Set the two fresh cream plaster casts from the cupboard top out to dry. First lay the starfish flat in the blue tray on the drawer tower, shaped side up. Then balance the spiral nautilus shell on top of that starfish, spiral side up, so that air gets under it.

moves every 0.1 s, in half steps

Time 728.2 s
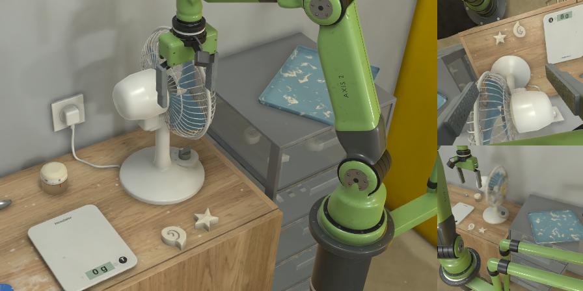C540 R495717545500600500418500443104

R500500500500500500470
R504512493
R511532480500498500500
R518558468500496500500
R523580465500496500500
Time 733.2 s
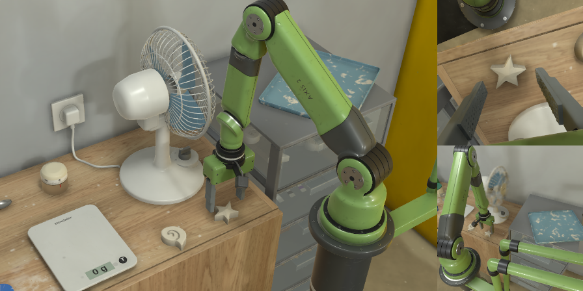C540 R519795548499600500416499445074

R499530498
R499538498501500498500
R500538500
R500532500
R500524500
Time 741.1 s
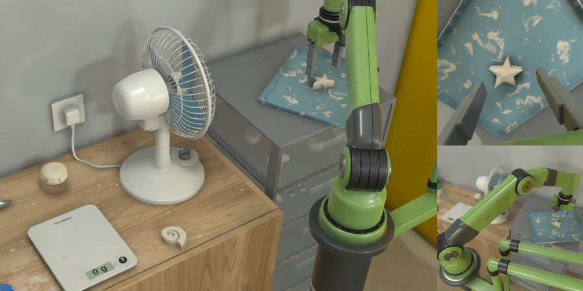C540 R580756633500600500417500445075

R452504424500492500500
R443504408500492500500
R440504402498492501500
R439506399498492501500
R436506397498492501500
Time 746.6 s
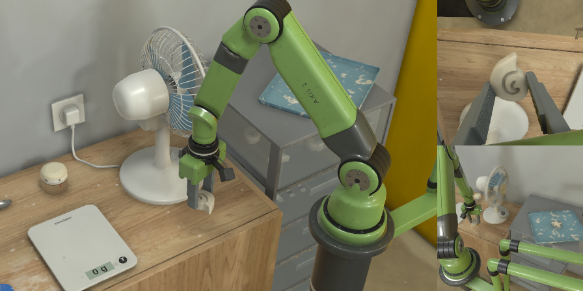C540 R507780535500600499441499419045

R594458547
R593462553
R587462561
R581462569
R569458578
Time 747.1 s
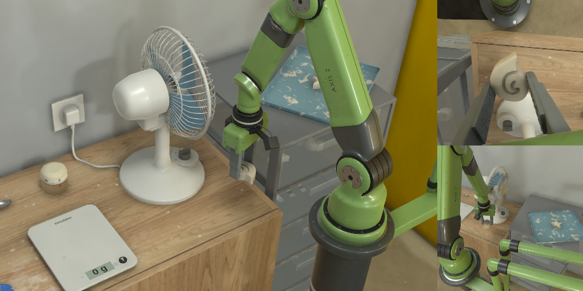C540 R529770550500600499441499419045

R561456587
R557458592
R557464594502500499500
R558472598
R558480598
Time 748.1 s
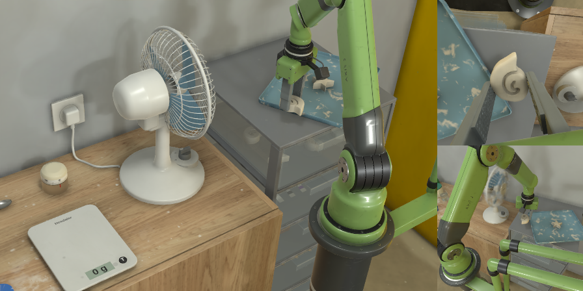C540 R558757597499600499441499419045

R558490598
R558492598
R558494596
R556498599
R556502597
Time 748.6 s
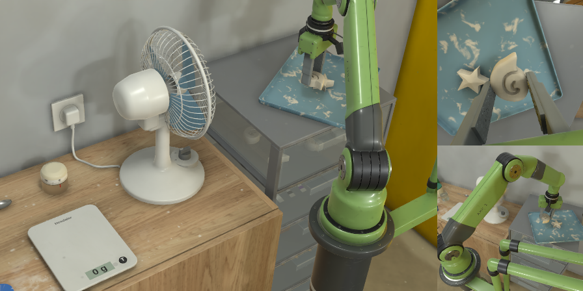C540 R573755622500600499441499419045

R551508586
R543514573
R529522552
R517524533
R509516516
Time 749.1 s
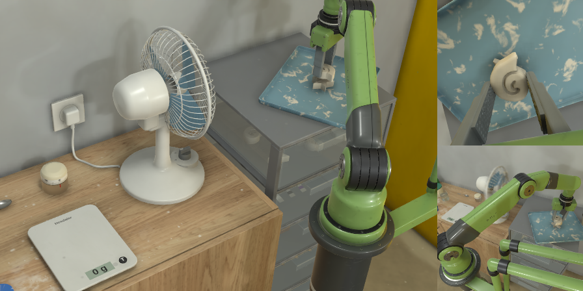C540 R581760636500600500441499419045

hold
hold
R500500500
hold
R500504500
R498508501
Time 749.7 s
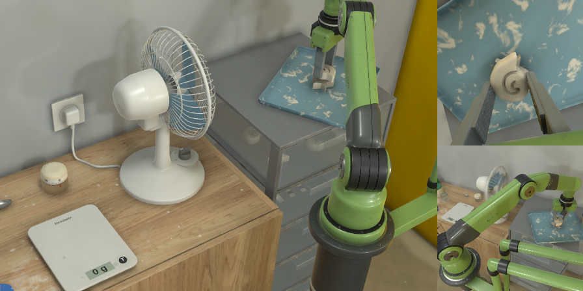C540 R582760637500600500441500419045

R498512501
R498512501
R500510500
R500510500
R500512500
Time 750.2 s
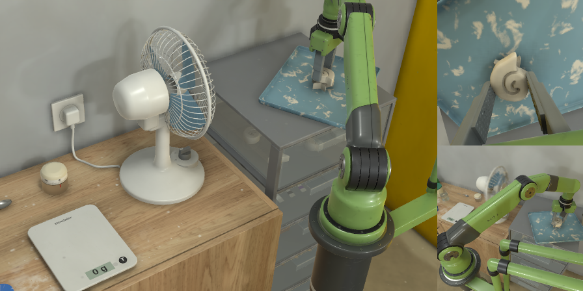C540 R582763637500600500441500419045

R500500500
hold
hold
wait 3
R500500500500500500523
hold
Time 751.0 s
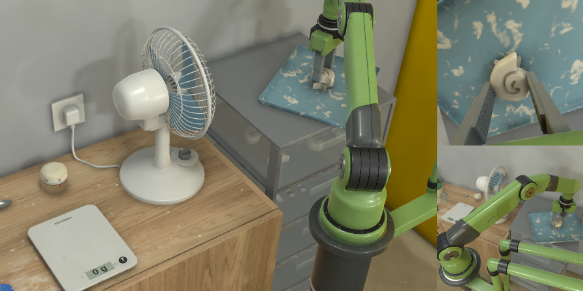C540 R582763637500600500441500419046

hold
hold
hold
hold
R500498500500500500536
R500482500
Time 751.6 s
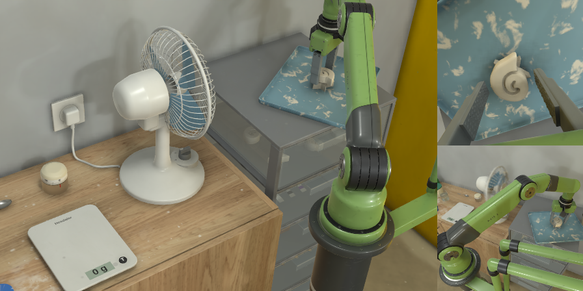C540 R582763637500600500441500419070

R500462500
R501436496
R501418489
R501414475499500498500
R499422459
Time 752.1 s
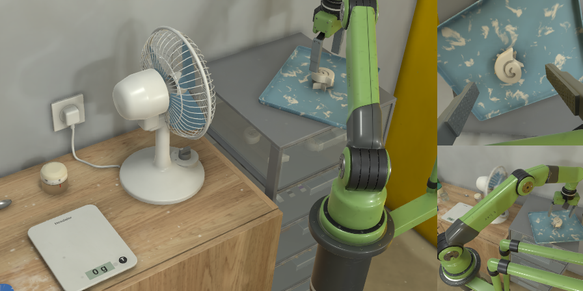C540 R582747635500600500441500419104

R497436451
R499452452
R500476469
hold
R499500498500500500500
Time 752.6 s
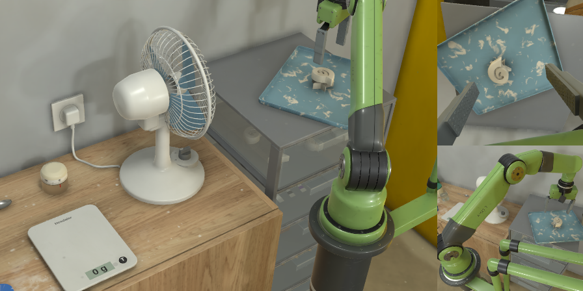C540 R581737626500600500441500419104

hold
hold
hold
hold
hold
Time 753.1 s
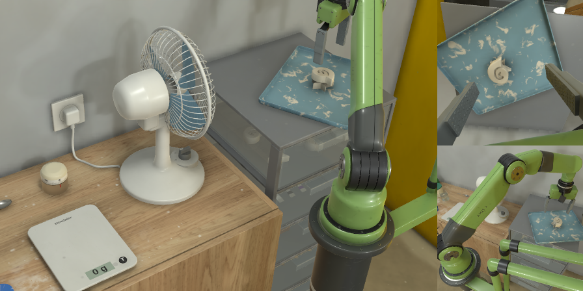C540 R581737626501600500441501419104

hold
hold
hold
hold
hold
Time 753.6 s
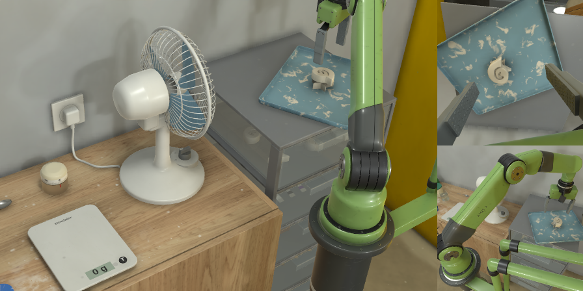C540 R581737626501600500441501419104

done
